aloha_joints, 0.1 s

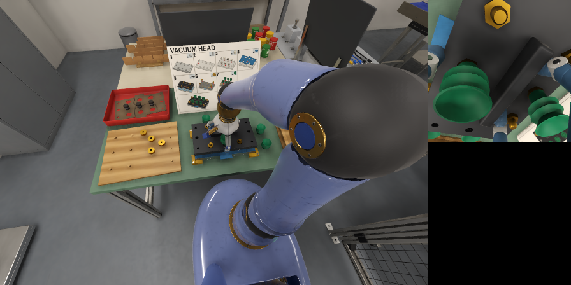R joints 12 -2 21 135 -1 37 9, 389 43 83, 18 0 -98, 98 1 18, 93, tips 0 -69 144, 38 26 146, -41 25 146. Torso joints 444. Base. Head -9 57. Camera 10 141 635, 53 -8 -84, -15 -99 0
[0.217, -0.042, 0.361, 2.356, -0.020, 0.641, 0.152, 0.65, 0.000, -0.069, 0.144, 0.038, 0.026, 0.146, -0.041, 0.025, 0.146, 0.444, 0.000, 0.000, 0.000, -0.150, 1.001]

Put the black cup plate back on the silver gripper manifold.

[0.216, -0.039, 0.363, 2.365, -0.025, 0.624, 0.158, 0.55, 0.000, -0.027, 0.142, 0.034, 0.003, 0.142, -0.036, 0.001, 0.141, 0.445, 0.000, 0.000, 0.000, -0.149, 0.999]
